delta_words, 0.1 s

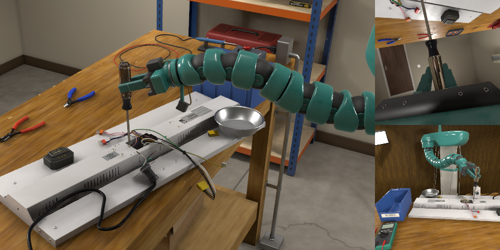R -135 577 1222, -91 36 22, -24 0 -97, 25. Camera 808, 2 49 87, 100 -3 0

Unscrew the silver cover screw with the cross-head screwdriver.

R right 5 up 1 near 2 tipaway 1 cw 15 tipleft 2 close 25
